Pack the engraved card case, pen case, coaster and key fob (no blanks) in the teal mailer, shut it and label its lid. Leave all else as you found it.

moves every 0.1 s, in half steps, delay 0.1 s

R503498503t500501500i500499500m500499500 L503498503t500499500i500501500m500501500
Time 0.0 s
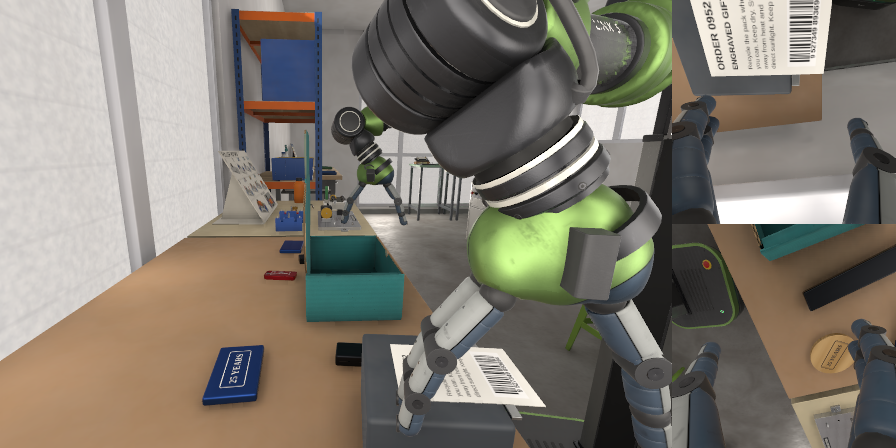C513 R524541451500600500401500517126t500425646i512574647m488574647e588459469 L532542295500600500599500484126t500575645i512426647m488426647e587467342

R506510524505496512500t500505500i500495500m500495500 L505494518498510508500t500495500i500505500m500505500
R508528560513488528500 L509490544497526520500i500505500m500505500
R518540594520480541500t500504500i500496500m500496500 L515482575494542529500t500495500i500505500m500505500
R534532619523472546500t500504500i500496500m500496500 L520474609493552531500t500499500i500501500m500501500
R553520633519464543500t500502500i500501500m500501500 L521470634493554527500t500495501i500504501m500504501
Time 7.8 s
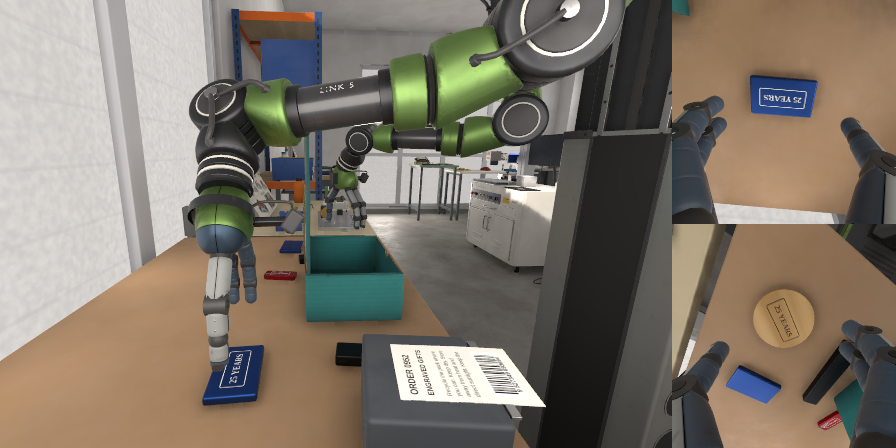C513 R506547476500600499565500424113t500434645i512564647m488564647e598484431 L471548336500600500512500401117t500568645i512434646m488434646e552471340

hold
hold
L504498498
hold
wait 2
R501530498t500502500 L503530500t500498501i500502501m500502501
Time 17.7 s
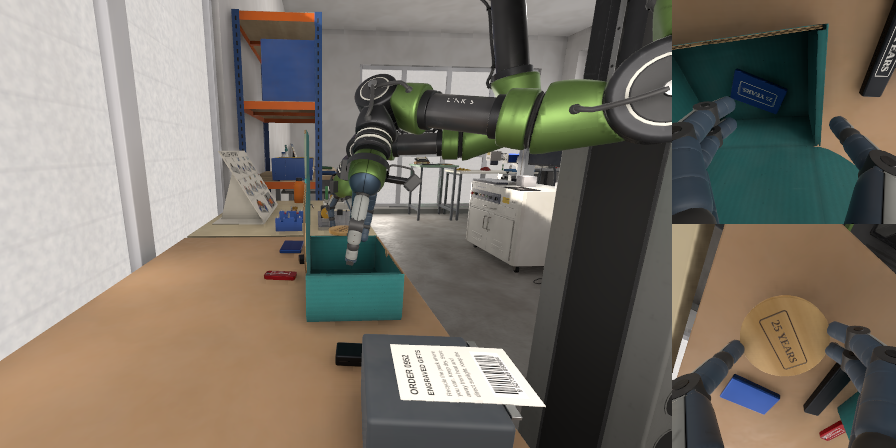C513 R506553475500600499565500424082t500451645i512550646m488549646e597484432 L510537377481598508495507400092t500554646i512445647m488445647e591485340

L527506440519430528500t500493500i500505500m500504500
R501496493 L525510446521430524500t500499500i500500499m500500499
R499478456499498494500 L521512453524428521500t500503500
R498458415496498489500 L521512458525428520500
R497446384494498488500 L521512463526428515500m500499500
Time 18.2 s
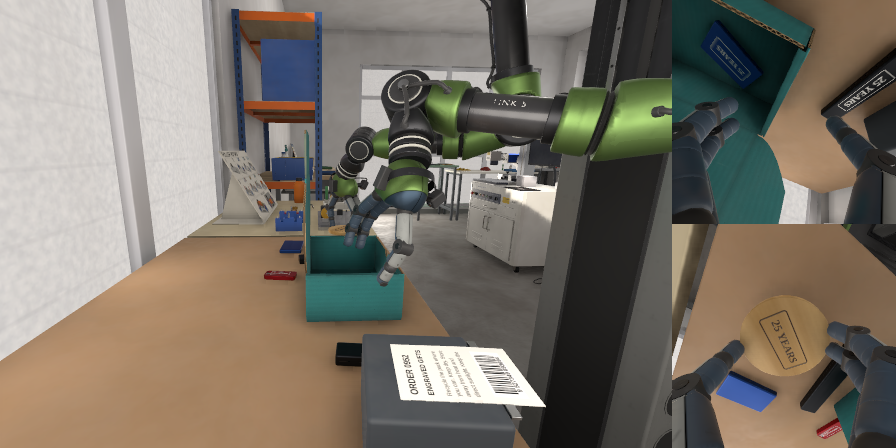C513 R505550469503600499566497425082t500451645i512550646m488549646e598484433 L514539366460591508542526413091t500554646i512446646m488446646e603487332

R500442370493498489500 L520512468529430512500i500499500
R502444364492496491500 L518512471530430511500
R503446363491494495500 L515510474529428508500
R505452361491494498500 L514508476529428505500
R506458360492492501500 L513508477530428503500
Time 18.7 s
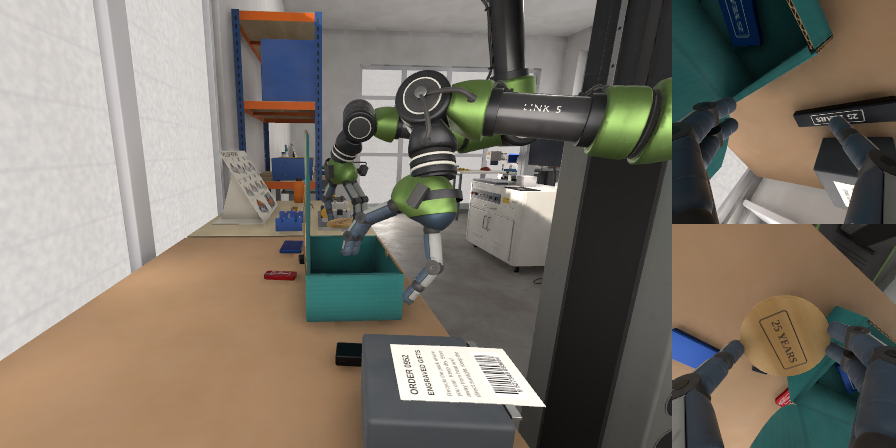C513 R505539441508600495568491427082t500451645i512550646m488549646e599484441 L517542360450587502576545453093t500555646i512445646m488445647e609486329

R507466355492492504500 L512508479530428501500
R505474354495492506500 L510508480530428498500
R504486353498492509500 L510508480529428495500
R500498355503492510500 L509508482528428494500
R496520362507488511500 L509508482528428494500
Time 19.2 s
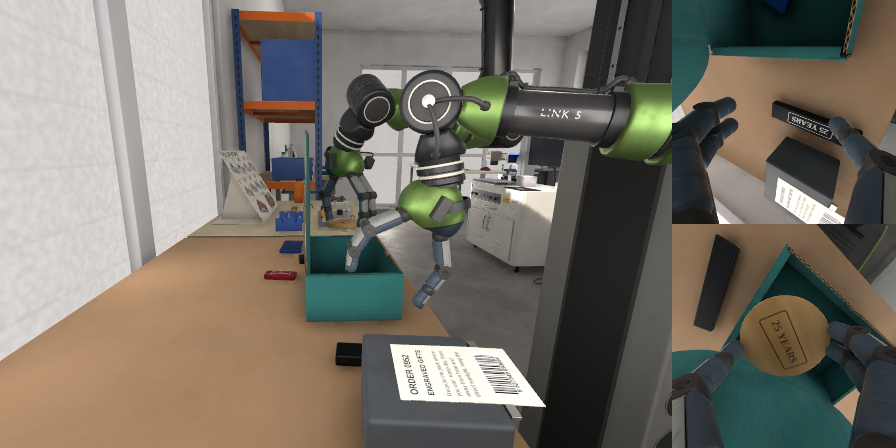C513 R505534411503600494572494431082t500451645i512550646m488549646e590485446 L519543355452588495587548508093t500555646i512445646m488445647e612486329

R492540377509486507500 L508508483527428491500
R494566411509488505500 L507508485526428490500
R495584448504490501500 L507506485524428486500
R499594479 L505506487524428483500
R501592493 L507506488524428483500
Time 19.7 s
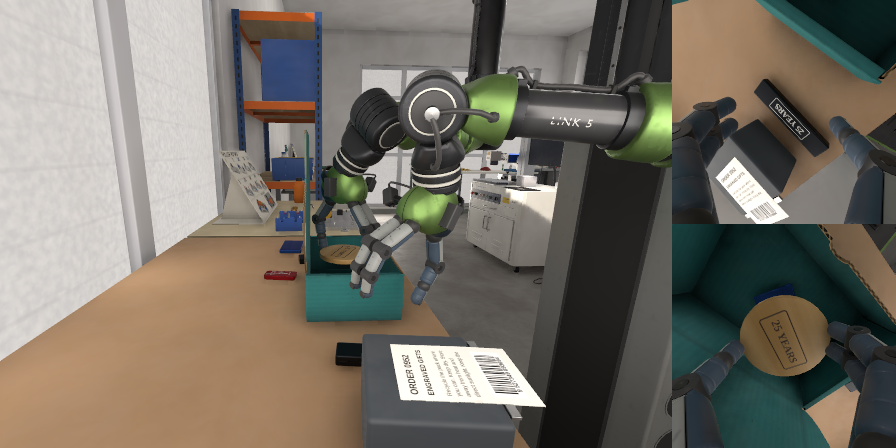C513 R504548394500600500578500437082t500451645i512550646m488549646e580487441 L520545352465593489572534560093t500555646i512445646m488445647e612486330

R503576500 L506506489523428480500
R503556500 L506506489522430479500
R503532500 L503504490523430477500
L502504491523430474500
R502502501 L501502493523432474500
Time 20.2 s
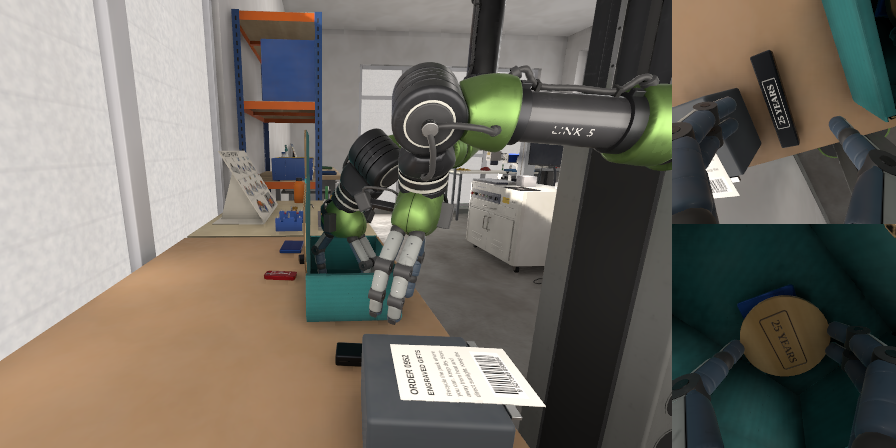C513 R504560393500600499578499437082t500451645i512550646m488549646e579487440 L522547349486599492535513593093t500555646i512445646m488445647e609486331

L501502496521436473500
L501500498515454481500
hold
hold
hold
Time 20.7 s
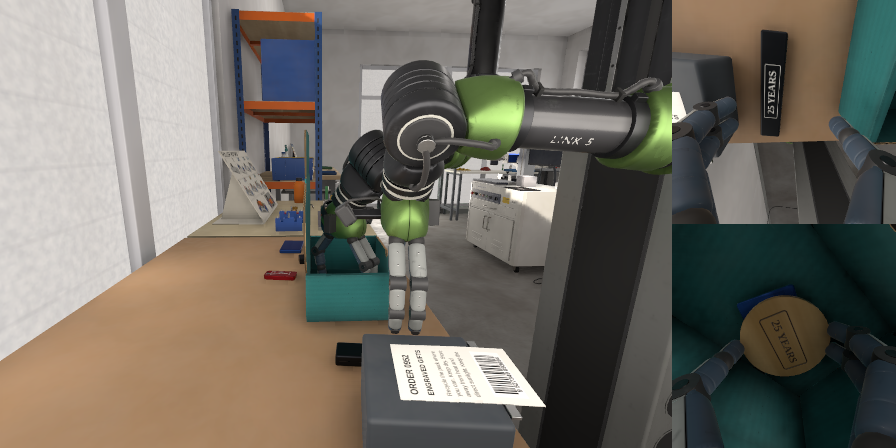C513 R504560393500600499578499437082t500451645i512550646m488549646e579487440 L522547349500600500506500600093t500555646i512445646m488445647e607487332

L501498498
hold
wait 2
R499500502
hold
hold
